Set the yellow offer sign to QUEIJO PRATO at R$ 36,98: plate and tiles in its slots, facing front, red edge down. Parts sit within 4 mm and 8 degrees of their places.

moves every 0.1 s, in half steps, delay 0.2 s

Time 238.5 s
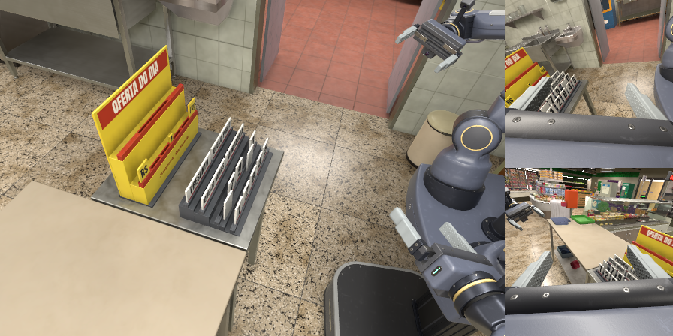C547 R608595439426507433433482572110e703563426 L582615332488519597593537505110e649558295

hold
B503501500
B510503500
B521506500
B532509500
L493502499 B542512500
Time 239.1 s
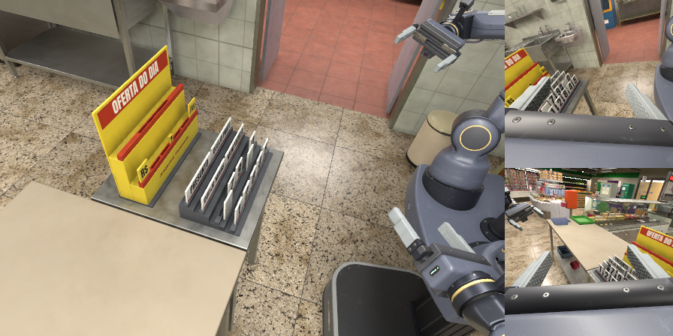C547 R605594439426507433433481572110e699563425 L579615331487519597593537505110e645558294

B550515500
B556517500
B561518500
B564519500
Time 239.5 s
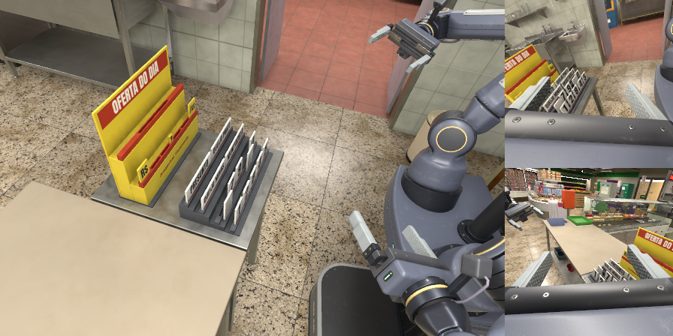C547 R584595435426507433433481572110e678563422 L558615328487519597593537505110e625558291

B567520500
B567520500
B566519500
B560517500
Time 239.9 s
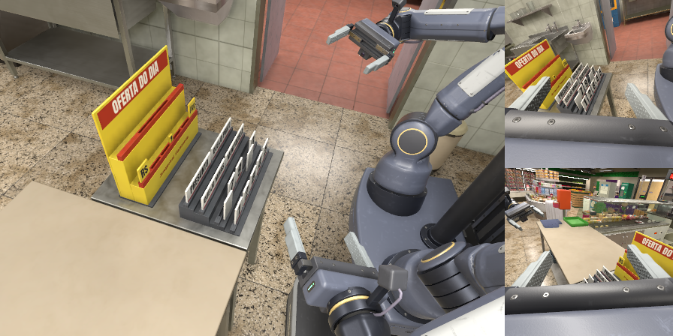C547 R555595431426507433433482572110e650563417 L529615323487519597593537505110e597558286

B554515500
B547514500
B539512500
B530509500
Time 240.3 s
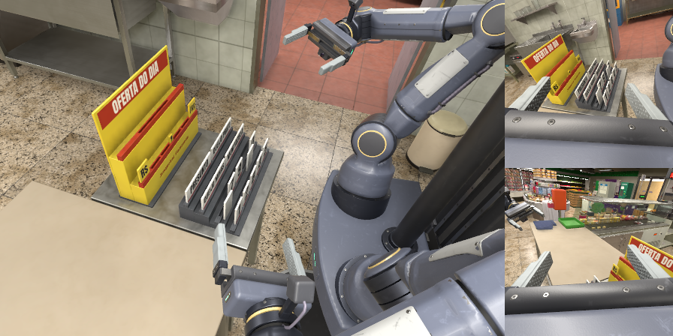C547 R531595427426507433433482572110e626563413 L505615319488519597593537505110e573558282

R504498501 B519505500
B509502500
hold
hold
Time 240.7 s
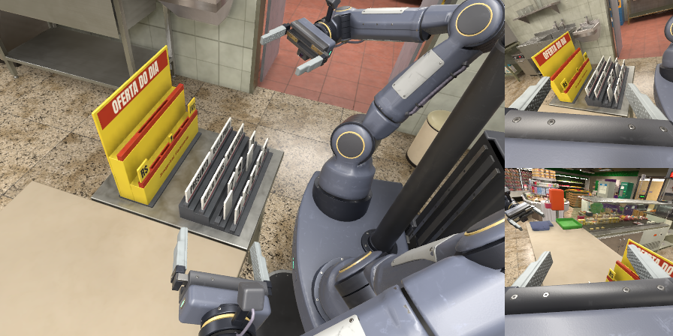C547 R522595425426507433433482572110e617564412 L495615318488519597593537505110e563558281

hold
hold
hold
hold
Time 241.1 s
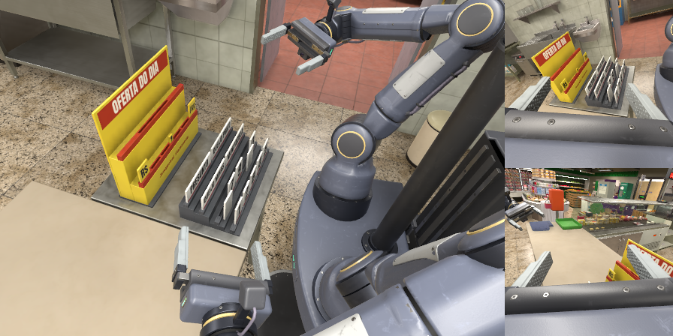C547 R522595426426507433433482572110e617563412 L496615318488519597593537505110e563558281

hold
R498508496501498498460
R493520489504498495460
R486540479510494490460
R482558468515492487500
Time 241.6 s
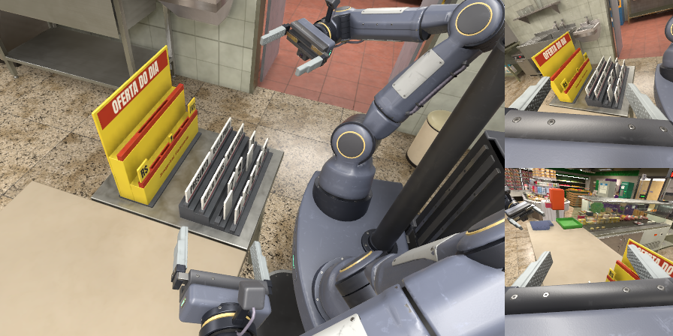C547 R521597425427509433432482571109e616563412 L496615318488519597593537505110e563558281

R473578459519490482460
R470590454522488479460
R470594454523486477460
R469596451524486476460
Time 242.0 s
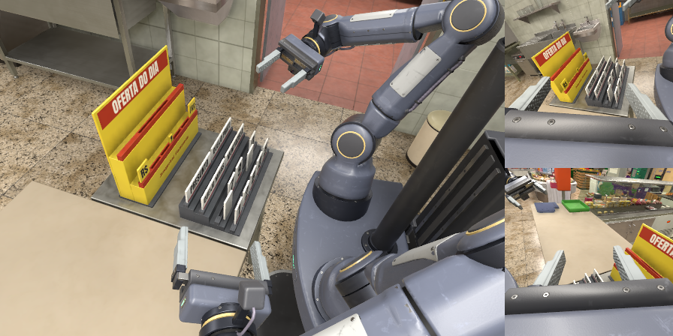C547 R516611417434526430425482564064e612561417 L496615318487519597593537505110e563558281

R471592452523488477471
R469596451523488477500
R470596454523488477500
R470594454523488477500
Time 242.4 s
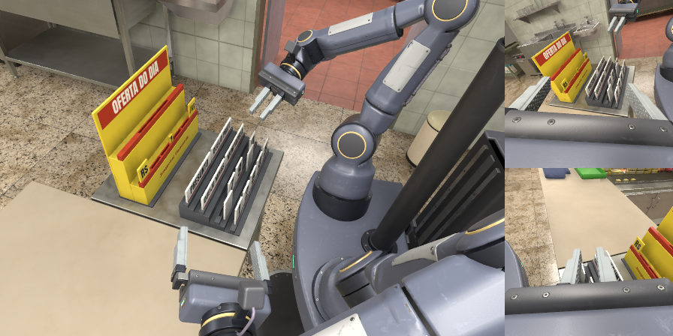C547 R510631407447548430417485553020e601559425 L496615318487519597593537505110e563558281

R471592455523488477500
R471592455523488477500
R472588458523488477500
R475588458522488479500
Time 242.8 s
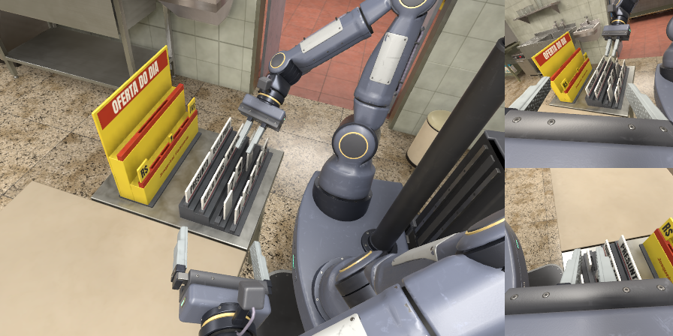C547 R503651397463566435410492543020e582559437 L496615318487519597593537505110e563558281

R478578466518490483500
R484570472515492487500
R489552484509496492500
R496538492505498496500
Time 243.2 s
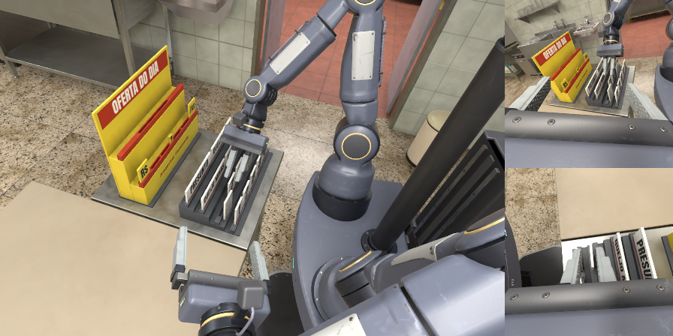C547 R498668389477578442406499535020e560563442 L496615318487519597593537505110e563558281

R501522498
R503512500
hold
hold
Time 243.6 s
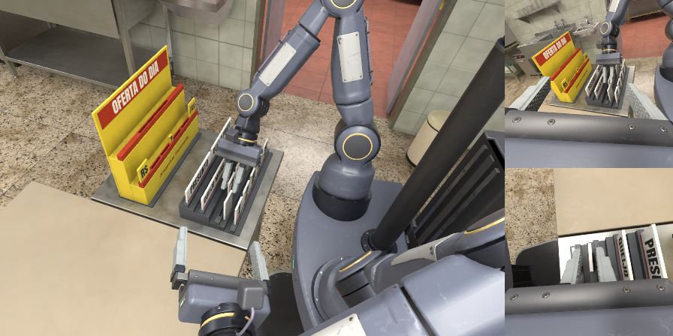C547 R497674388479580444406500534020e553565443 L496615318487519597593537505110e563558281

hold
hold
hold
R504498501
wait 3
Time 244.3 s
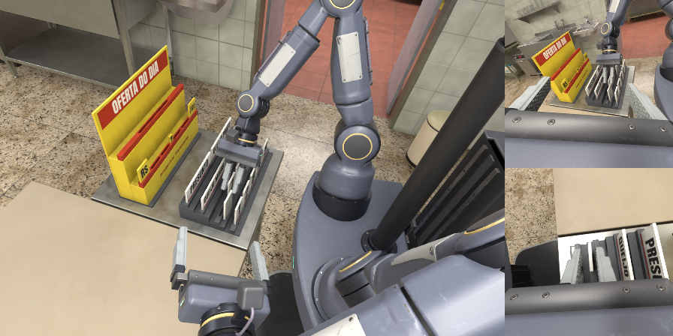C547 R498674388479580444406500535020e553565443 L496615318488519597593537505110e563558281

R502506501
R502514501
R502526501
R502532501
R500534503
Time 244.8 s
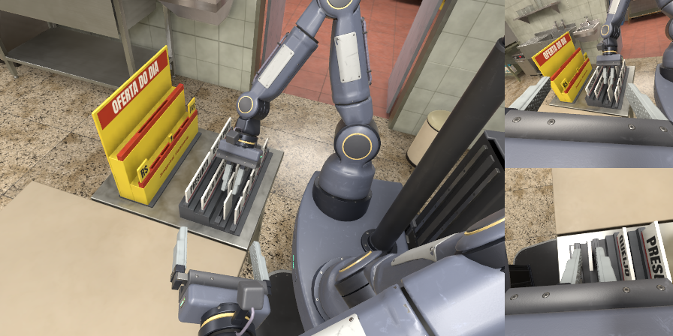C547 R497677389479580444406500535020e550567444 L496615318488519597593537505110e563558281

R502528501500502500480
R503516500
R503506500
hold
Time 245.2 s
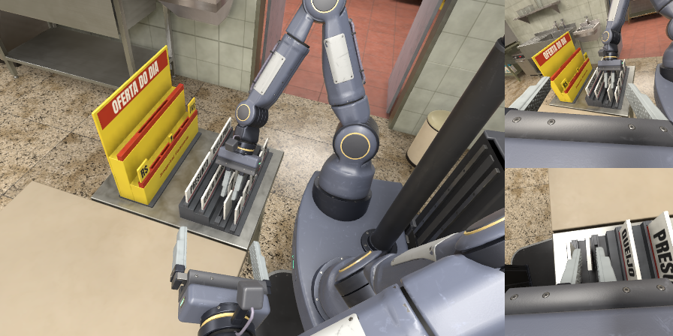C547 R497683389479580444406500535020e545571447 L496615318488519597593537505110e563558281

hold
hold
hold
hold
R503490500
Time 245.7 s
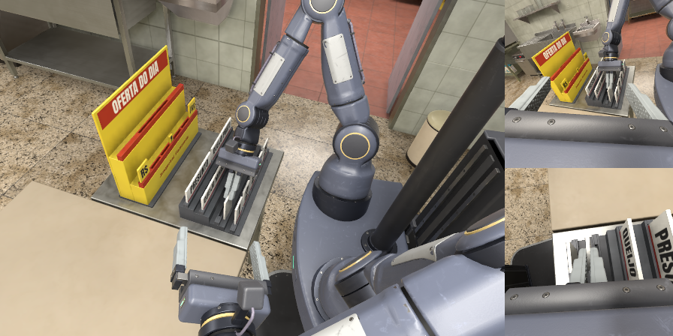C547 R497683389479580444406500535004e545571447 L496615318488519597593537505110e563558281

R503478500
R503458500
R501440498500498500500
R500422500503494500500
R500410500504490501500
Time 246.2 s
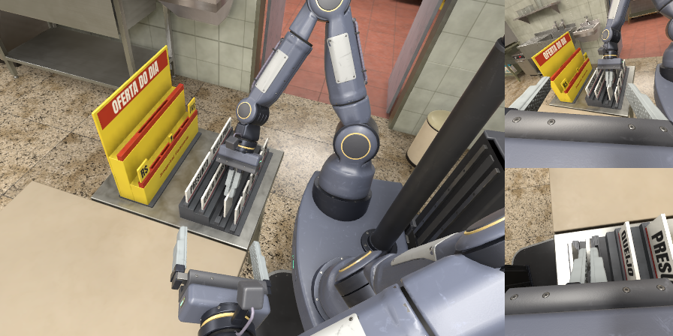C547 R497677389479580444406500535004e552566443 L496615318488519597593537505110e563558281

R495416504508480503500
R489432507512468507500
R481454511517456508500
R477468513521446512500
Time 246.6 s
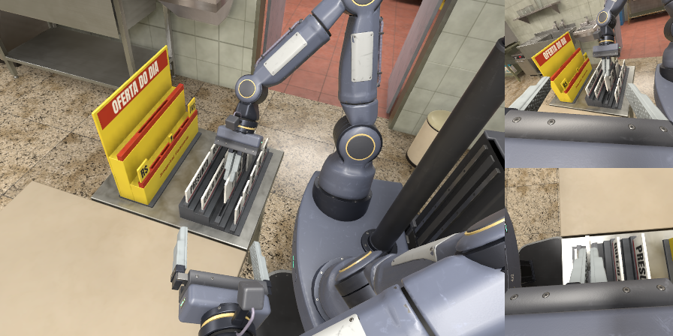C547 R496660389483582446403497525004e563561438 L496615318488519597593537505110e563558281

R473480515524440511500
R472486516526440512500
R469490517526438512500
R472492516525438514500
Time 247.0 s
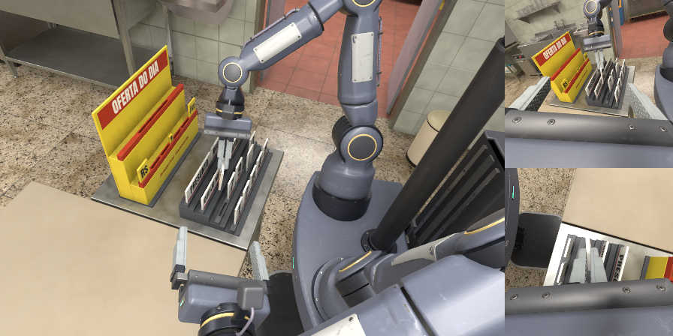C547 R491654392497590456402489484004e557562437 L496615318487519597593537505110e563558281

R472494516525438514500
R474496518526436512500
R472498516526436512500e463512492
R472500516526438512500e468510493
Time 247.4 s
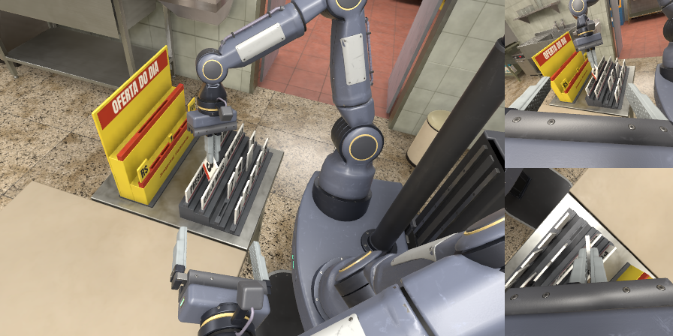C547 R485653396504596473420487442004e549564435 L496615318487519597593537505110e563558281

R472500516524438511500
R473500515522438507500
R473502515518438499500
R472502516517436491500
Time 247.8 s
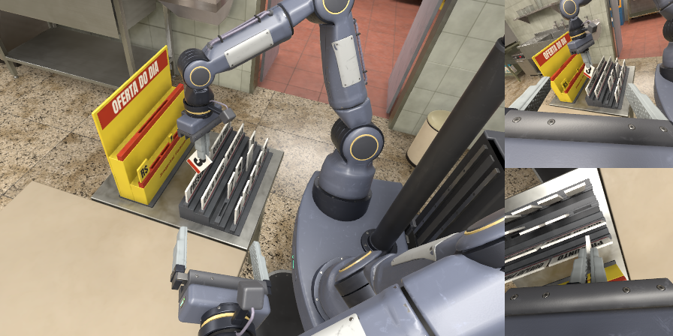C547 R479653399504600493455496411004e542566433 L496615318487519597593537505110e563558281

R474504518515436484500
R474504518514436478500
R474504518514438475500
R474504518512438474500
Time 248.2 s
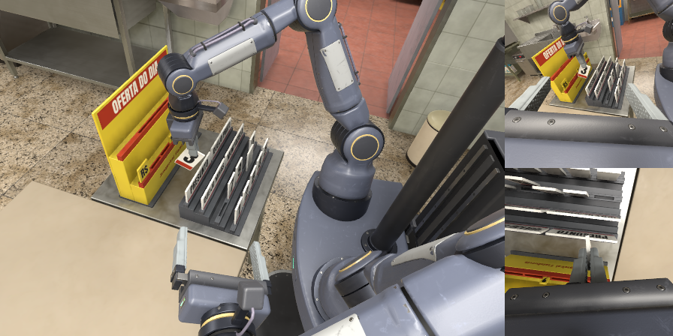C547 R472653402512599508500508400004e531571430 L496615318487519597593537505110e563558281

R474504518512438474500
R471504518514438475500
R471504518513436477500
R471502518513436477500
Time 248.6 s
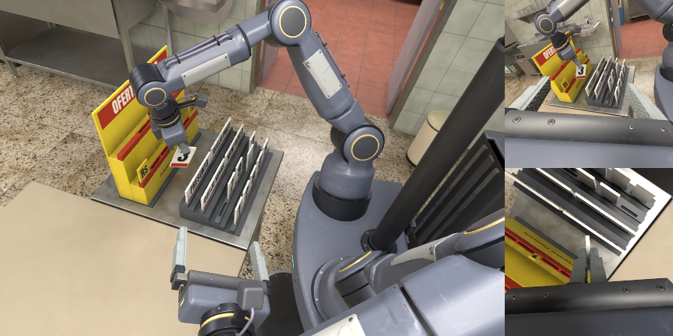C547 R466654406523594526545513412004e519579424 L496615318487519597593537505110e564558281

R468502518513438477500
R465504519513442477500
R458506521512450479500
R451508521508458483500
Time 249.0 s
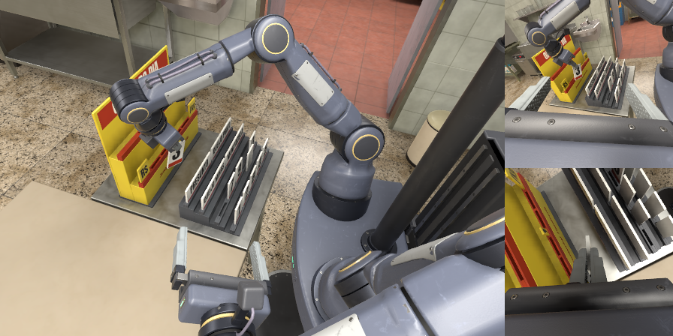C547 R459655409523586545581509442004e512585418 L496615318487519597593537505110e564558281

R447512520506470489500
R448514521505480494500
R459514517504488495500
R470512512501492498500
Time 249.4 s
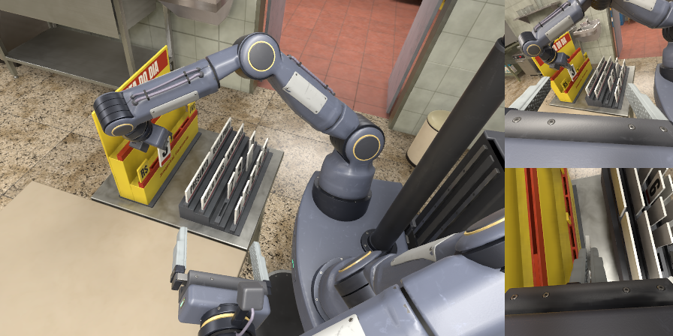C547 R449657413519581555594501465004e506594413 L496615318487519597593537505110e564558281

R484510508
R495506504
hold
hold
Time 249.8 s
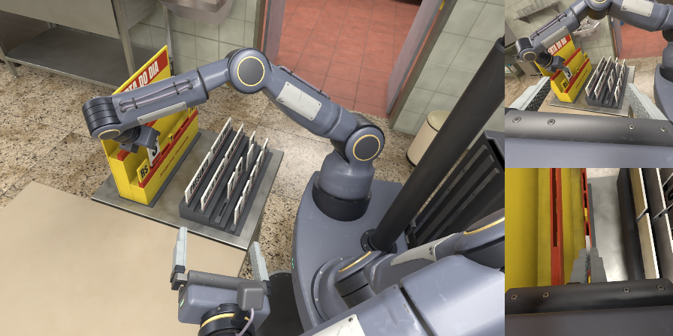C547 R443660415518580557595500470004e504597412 L496615318487519597593537505110e564558281

hold
R502502504
R501504506
R502506504501500498500
R502508501
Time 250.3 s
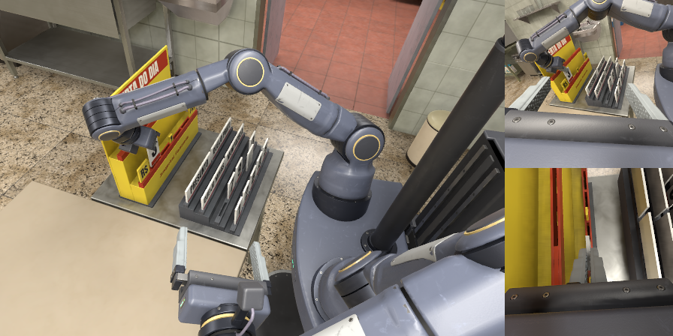C547 R443661416518580557595500470004e503598412 L496615318488519597593537505110e564558281

R502508501
R502510501
R502510501e495510506
R503510500
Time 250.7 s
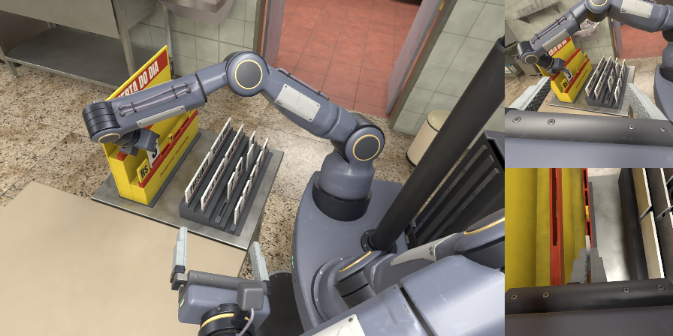C547 R442663416518580557595500470004e503599411 L496615318488519597593537505110e564558281

R503508502
R504508501
R502510501
R502510501
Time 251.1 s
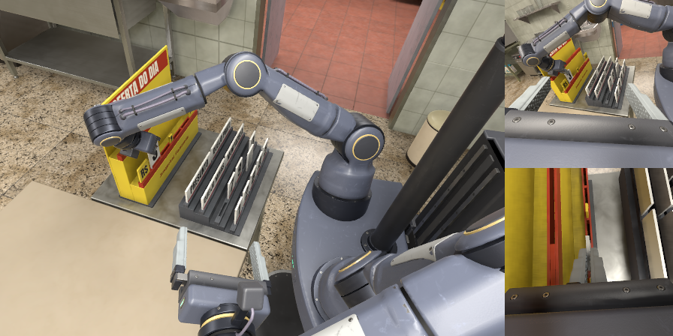C547 R443665416518580557595500470004e502600412 L496615318488519597593537505110e563558281

R502510501
R504508501
hold
R502504501
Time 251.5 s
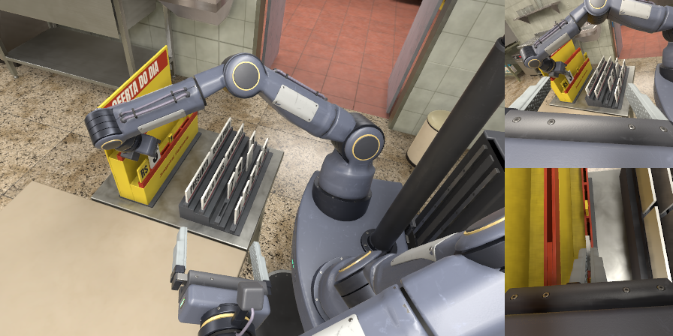C547 R443667416518580558595500470004e502601412 L496615318488519597593537505110e563558281

R502498501
hold
hold
hold
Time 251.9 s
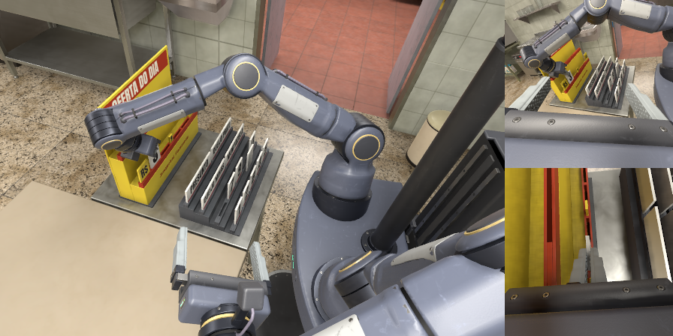C547 R443667416518580557595500470004e502601412 L496615318488519597593537505110e563558281

hold
hold
R503500502500500500516
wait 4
R502498501
hold
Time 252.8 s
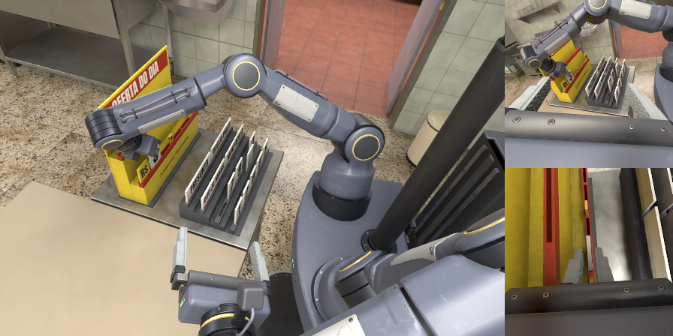C547 R443667416518580557595500470020e502601412 L496615318488519597593537505110e563558281

hold
hold
R503490500
R504480501
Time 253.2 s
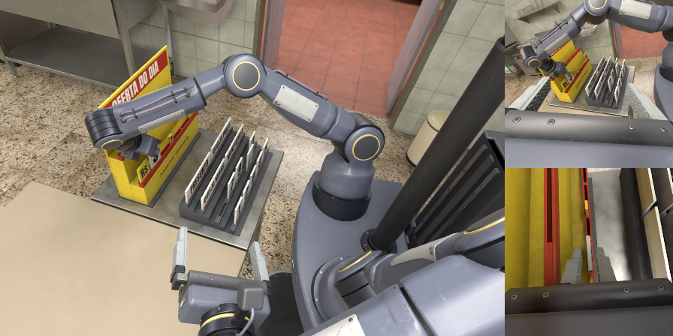C547 R443667416518580557595500470020e502601412 L496615318488519597593537505110e563558281

R506466502
R509456505
R525456510
R546466515499502502500
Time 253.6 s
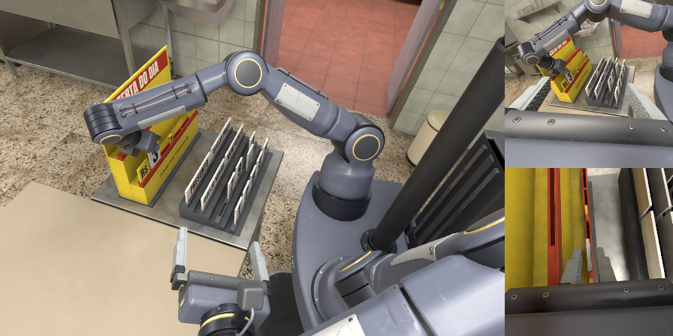C547 R443661416518580557595500470020e503598413 L496615318488519597593537505110e563558281

R573486523
R592504531
R604518535
R604520535500502500500
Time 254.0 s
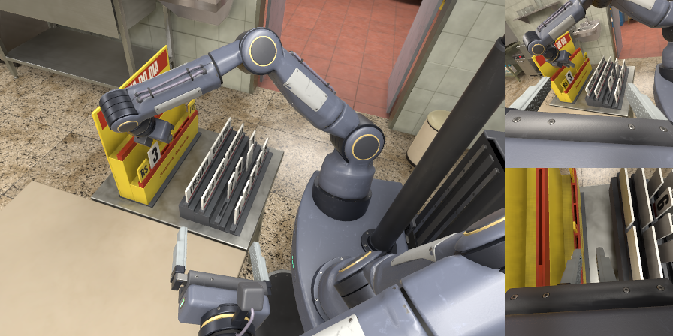C547 R457657420518580557595500469020e513586421 L496615318488519597593537505110e563558281

R607522535e558458550
R609522536498502499500
R609522536498502499500
R607522535
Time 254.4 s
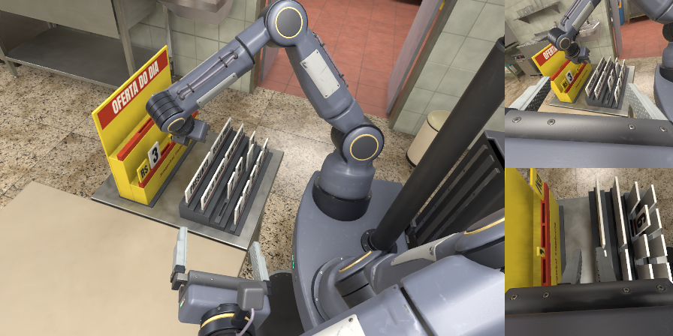C547 R478662428518580557595501469020e525576431 L496615318488519597593537505110e563558281

R606522533500504500500
R602524531
R587526524
R571526517498500499500
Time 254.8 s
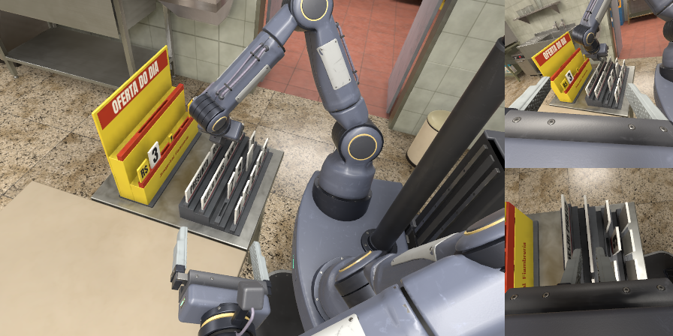C547 R500667435519580556594501467020e537569436 L496615318488519597593537505110e563558281

R549526508
R530524503
R517518498
R510510497
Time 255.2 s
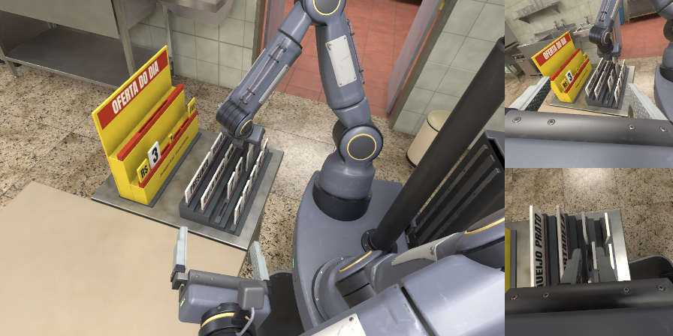C547 R511673437519581556594500467020e541568438 L496615318488519597593537505110e563558281

hold
hold
hold
R502506501
R502514501
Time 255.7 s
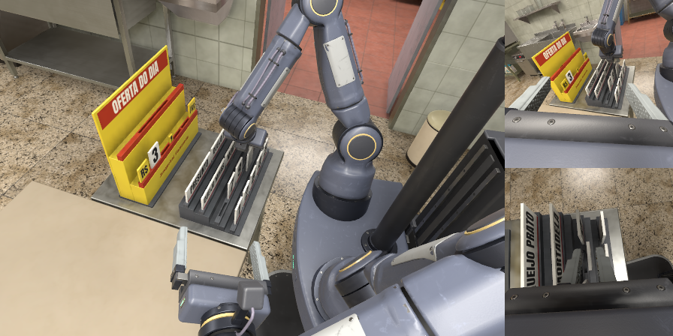C547 R512674436519581556594500467020e540568438 L496615318488519597593537505110e563558281

R502526501499498502500
R502534501
R502532501
R502526501500500500480
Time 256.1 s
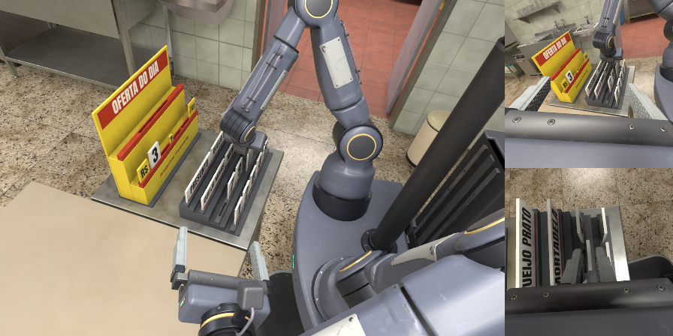C547 R512679437518581556595501468020e537570438 L496615318488519597593537505110e563558281

R500516500
R503508500
hold
hold
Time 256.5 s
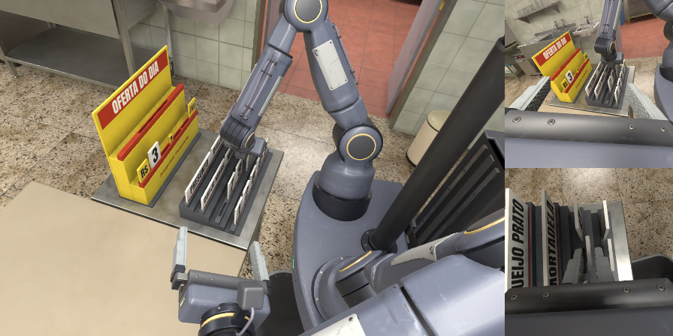C547 R512683437518581556595501468005e533572437 L496615318488519597593537505110e563558281

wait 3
R502490501
R502476501
R501454498
R501434498
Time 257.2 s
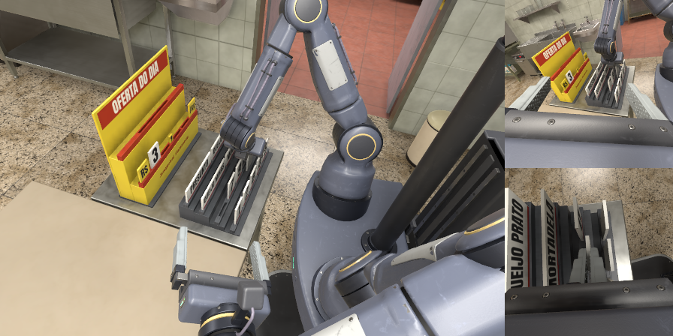C547 R512682437518581556595501468004e535571438 L496615318488519597593537505110e563558281

R500416500499504502500
R499408502498512503500
R493416499495524509500
R485432496493536515500
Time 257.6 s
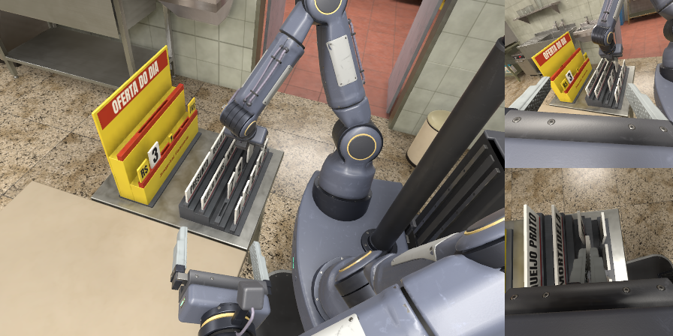C547 R511668436518582555594501466004e548565438 L496615318488519597593537505110e563558281

R475456493490548520500
R466472494488558521500
R462484493488564526500
R459488491486564527500
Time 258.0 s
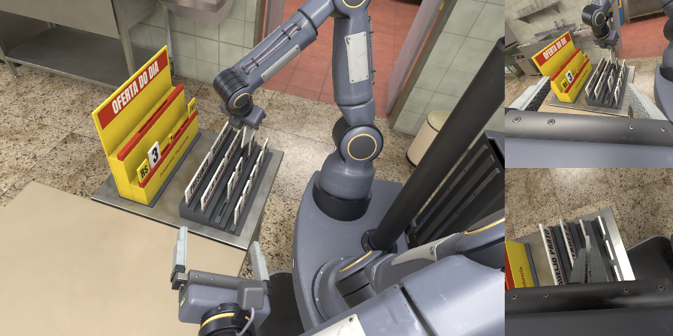C547 R507655435523587543580509441004e554563438 L496615318488519597593537505110e563558281

R460490489486564527500
R462492491486566527500
R463496492488566526500
R463498492486564527500
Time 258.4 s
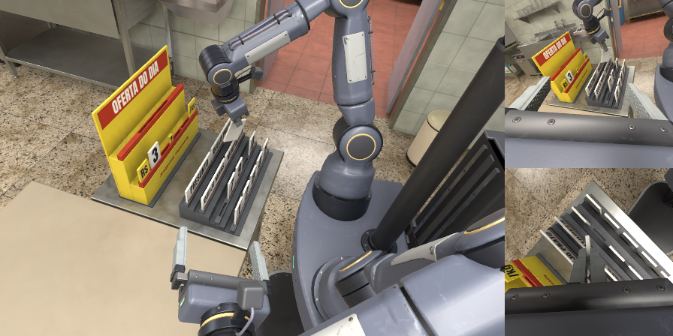C547 R499653433522595524542513410004e554563439 L496615318488519597593537505110e563558281

R462498491486564527500
R463498492486564525500
R463500492484566518500
R463502492481566511500
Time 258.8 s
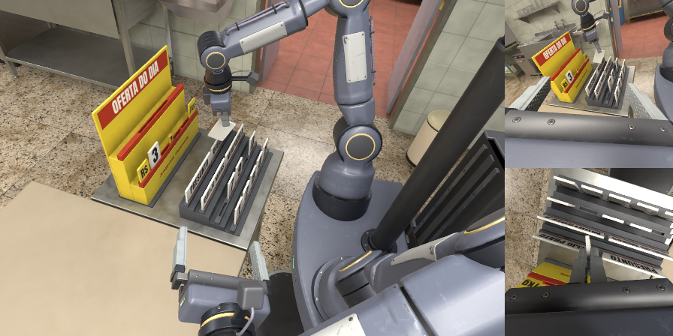C547 R491653432510599507495508400004e555563440 L496615318488519597593537505110e563558281

R462504491480566500500e473514512
R463502489478564493500
R465504490476564489500
R465504490474566488500
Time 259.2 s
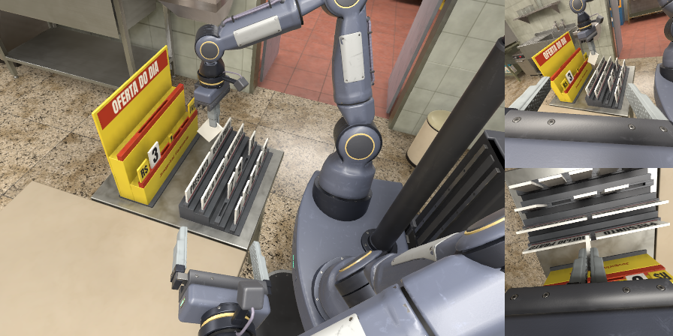C547 R482653430505599490449494414004e551565442 L496615318487519597593537505110e563558281

R463504489474564488500
R462504491474564488500
R459502491473566486500
R459502491474564488500
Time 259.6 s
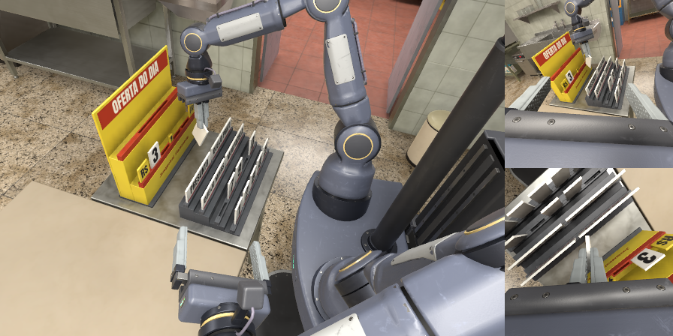C547 R474654428504595470415488449004e543569443 L496615318487519597593537505110e563558281

R458504493474566488500
R456504494474562488500
R453504499477554490500
R448506505482544491500
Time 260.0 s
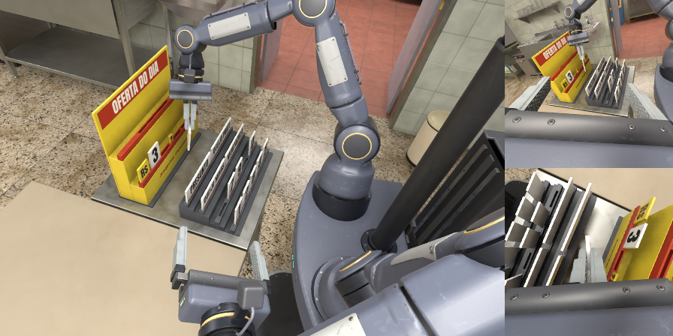C547 R465655426495588452400492495004e539573446 L496615318487519597593537505110e563558281

R443510512486532495500
R443514514491522495500
R455514513496514499500
R467512510498508499500
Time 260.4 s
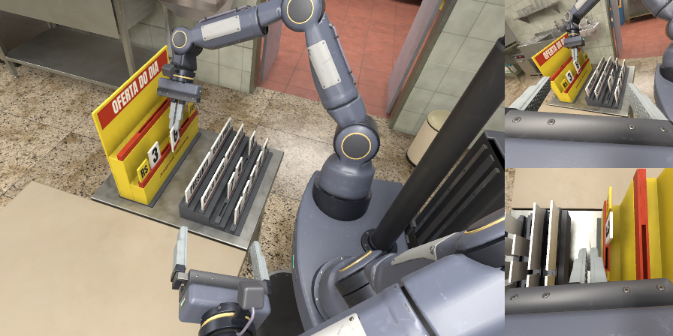C547 R453657427485582445403499525004e532578447 L496615318487519597593537505110e563558281

R482508507499504502500
R495506504
hold
hold
